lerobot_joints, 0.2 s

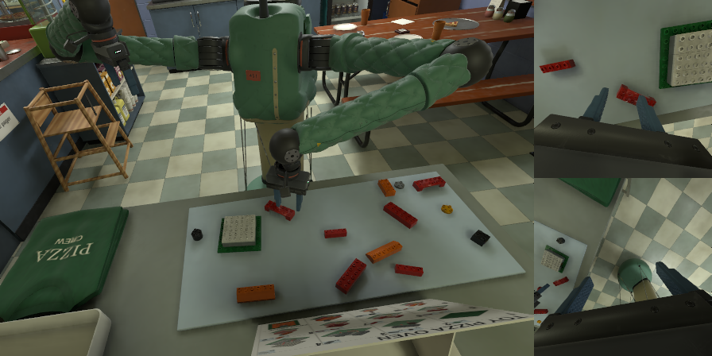R joints 115 65 -84 121 -65 108 -88, 576 -324 386, 0 0 -100, -52 -85 0, 110. L joints 107 45 -111 112 98 -77 55, 721 179 92, 0 -1 -100, -16 -99 1, 50. Torso joints 576. Base. Camera 1290 279 715, -72 -20 -66, -20 98 -8
{"right_j1.pos": 115.4, "right_j2.pos": 64.7, "right_j3.pos": -83.6, "right_j4.pos": 120.7, "right_j5.pos": -65.1, "right_j6.pos": 108.4, "right_j7.pos": -87.6, "right_grip.pos": 100, "left_j1.pos": 107.0, "left_j2.pos": 45.4, "left_j3.pos": -111.2, "left_j4.pos": 112.0, "left_j5.pos": 97.7, "left_j6.pos": -76.7, "left_j7.pos": 54.6, "left_grip.pos": 46, "t1.pos": 576.0, "forward.pos": 0.0, "left.pos": 0.0, "turn_left.pos": 0.0}

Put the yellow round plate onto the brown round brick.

{"right_j1.pos": 115.4, "right_j2.pos": 64.6, "right_j3.pos": -83.6, "right_j4.pos": 120.6, "right_j5.pos": -65.1, "right_j6.pos": 108.5, "right_j7.pos": -87.7, "right_grip.pos": 100, "left_j1.pos": 107.8, "left_j2.pos": 51.1, "left_j3.pos": -112.2, "left_j4.pos": 114.0, "left_j5.pos": 96.8, "left_j6.pos": -78.0, "left_j7.pos": 44.1, "left_grip.pos": 46, "t1.pos": 574.9, "forward.pos": 0.0, "left.pos": 0.0, "turn_left.pos": 0.0}
